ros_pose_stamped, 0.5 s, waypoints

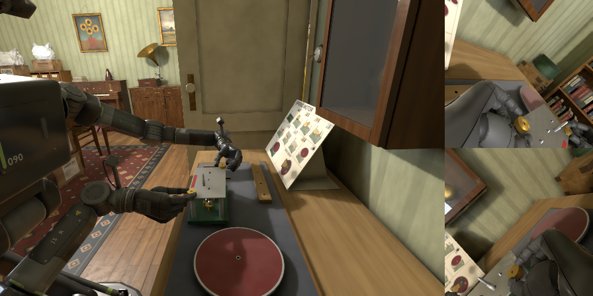R 452 44 110, 72 67 -19, 68 -73 0, 8, tips 14 32 123, 15 65 125, 7 45 62, -10 43 56, -22 42 51. L 544 223 110, -44 -88 -19, -89 45 0, 18, tips 15 -24 124, 15 -70 125, 7 -44 74, -10 -40 66, -21 -39 60. Base. Camera 564 -472 431, -3 94 -35, 100 2 -3
right_pose: {position: {x: 0.4518, y: 0.0441, z: 0.1105}, orientation: {x: -0.720, y: -0.281, z: -0.591, w: 0.232}}
right_gripper: {position: 0.0084}
right_thumb: {thumb_x: 0.0140, thumb_y: 0.0315, thumb_z: 0.1232}
right_index: {index_x: 0.0154, index_y: 0.0646, index_z: 0.1251}
right_middle: {middle_x: 0.0065, middle_y: 0.0452, middle_z: 0.0624}
right_ring: {ring_x: -0.0102, ring_y: 0.0434, ring_z: 0.0558}
right_little: {little_x: -0.0221, little_y: 0.0422, little_z: 0.0506}
left_pose: {position: {x: 0.5439, y: 0.2226, z: 0.1095}, orientation: {x: 0.403, y: -0.658, z: 0.333, w: 0.542}}
left_gripper: {position: 0.0180}
left_thumb: {thumb_x: 0.0155, thumb_y: -0.0239, thumb_z: 0.1241}
left_index: {index_x: 0.0150, index_y: -0.0702, index_z: 0.1254}
left_middle: {middle_x: 0.0065, middle_y: -0.0436, middle_z: 0.0736}
left_ring: {ring_x: -0.0097, ring_y: -0.0398, ring_z: 0.0661}
left_little: {little_x: -0.0209, little_y: -0.0390, little_z: 0.0598}
base: {forward: 0.0000, left: 0.0000, turn_left: 0.000}

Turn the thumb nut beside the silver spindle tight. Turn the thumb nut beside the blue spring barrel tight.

right_pose: {position: {x: 0.4551, y: 0.0452, z: 0.1096}, orientation: {x: -0.719, y: -0.282, z: -0.592, w: 0.232}}
right_gripper: {position: 0.0143}
right_thumb: {thumb_x: 0.0137, thumb_y: 0.0281, thumb_z: 0.1234}
right_index: {index_x: 0.0151, index_y: 0.0682, index_z: 0.1251}
right_ring: {ring_x: -0.0103, ring_y: 0.0436, ring_z: 0.0556}
right_little: {little_x: -0.0213, little_y: 0.0412, little_z: 0.0514}
left_pose: {position: {x: 0.5437, y: 0.2220, z: 0.1090}, orientation: {x: 0.403, y: -0.657, z: 0.333, w: 0.542}}
left_gripper: {position: 0.0184}
left_thumb: {thumb_x: 0.0153, thumb_y: -0.0238, thumb_z: 0.1241}
left_index: {index_x: 0.0149, index_y: -0.0695, index_z: 0.1250}
left_middle: {middle_x: 0.0065, middle_y: -0.0437, middle_z: 0.0739}
left_ring: {ring_x: -0.0097, ring_y: -0.0397, ring_z: 0.0653}
left_little: {little_x: -0.0207, little_y: -0.0389, little_z: 0.0598}
base: {forward: 0.0000, left: 0.0004, turn_left: 0.000}
